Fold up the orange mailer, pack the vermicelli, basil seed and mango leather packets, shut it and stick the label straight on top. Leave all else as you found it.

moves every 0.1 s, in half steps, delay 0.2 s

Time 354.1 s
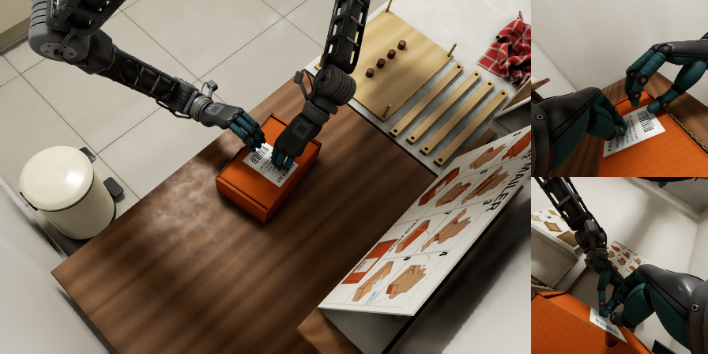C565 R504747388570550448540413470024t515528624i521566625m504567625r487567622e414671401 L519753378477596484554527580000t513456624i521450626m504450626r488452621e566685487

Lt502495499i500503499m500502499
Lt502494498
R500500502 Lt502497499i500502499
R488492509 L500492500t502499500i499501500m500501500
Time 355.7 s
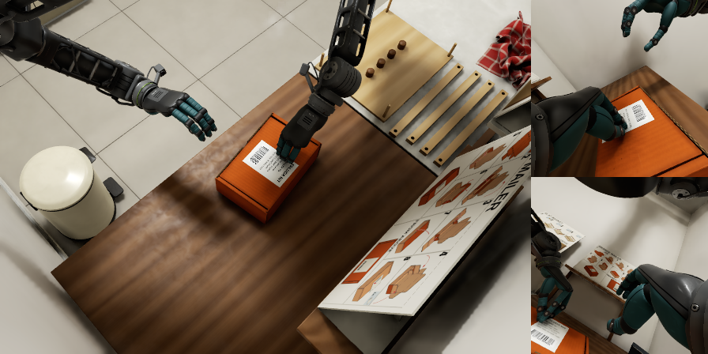C565 R476725381570550449540413470050t515515624i521579625m504580625r487580622e394646387 L522753385477596484554526580000t513456624i522449626m504450625r488449621e570683492

L456480439t501498499i499502499m500501499e453518452
L453504433e457522441
L473518463
L497528497i500502500
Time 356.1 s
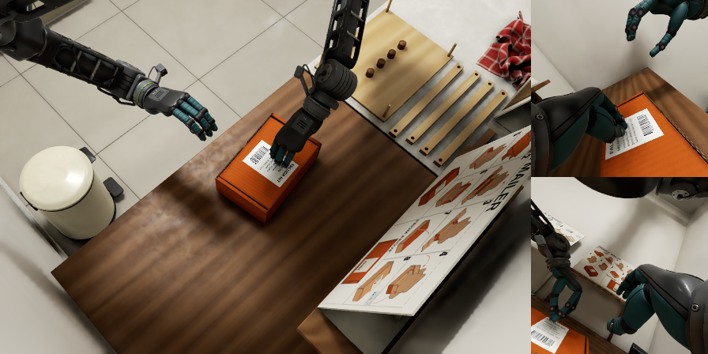C565 R475725381570550448540413470050t515515624i521579625m504580625r487580622e394647387 L515751375477596485554526580000t513456623i522448625m503449625r488449621e563686485

L503530503
L502522500t501499499
L502518501
L503502503t501494498i499505498m500501501
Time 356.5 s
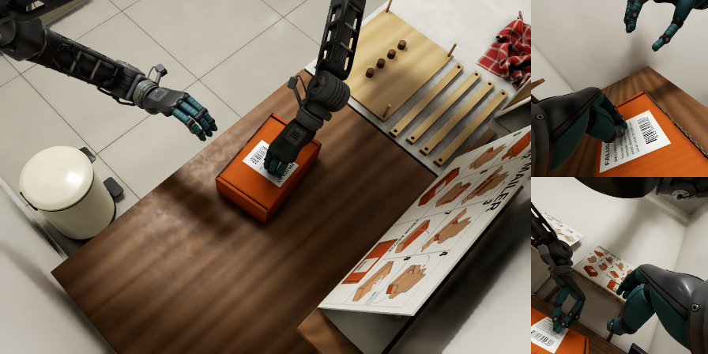C565 R476725381570550448540413470050t515515624i521579625m504580625r487580622e394647387 L515754375476596485554526580000t514456623i522448626m504451623r488449621e563686483

L503476503t502491497i499507497m501502500
L486470512t502490497
L461482526e477486524
L458506529m500503499
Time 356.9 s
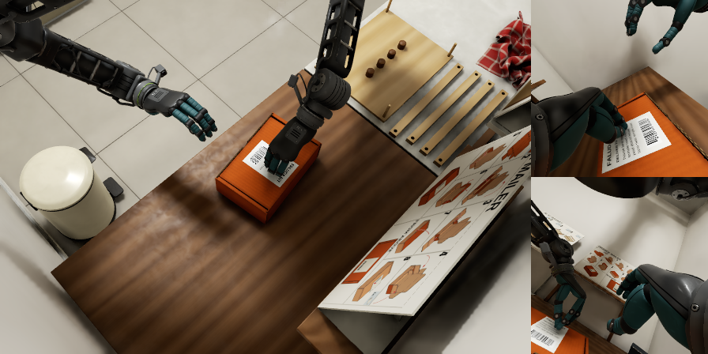C565 R476725381570550448540413470050t515515624i521579625m504580625r487580622e394647387 L513750377477596485554526580000t514455623i522449626m504450625r488449621e561686485

L480520517t502491497i498507497
L499526502
L502528500
L500522500
